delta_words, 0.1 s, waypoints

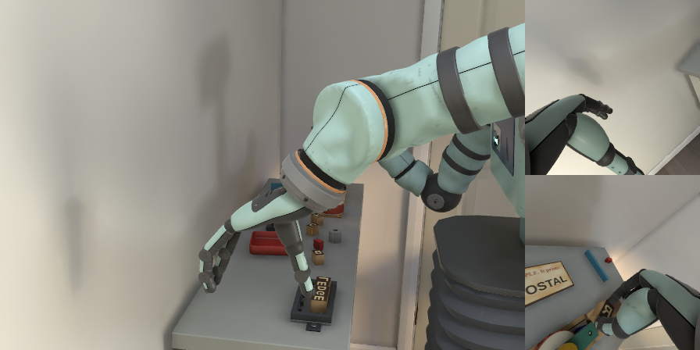R 164 414 1445, -1 100 1, -21 -1 98, 12, tips 13 21 104, 13 54 105, 6 37 53. L -2 280 550, 0 100 0, 98 0 -20, 81, tips 13 10 103, 18 -89 104, 3 -90 105. Base. Camera 513, 0 28 96, 100 0 0

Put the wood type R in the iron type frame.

R left 10 down 1 near 61 ccw 8 tipright 1 close 12t501513497i502488496m500499501 L away 1 tipaway 0 B500500500
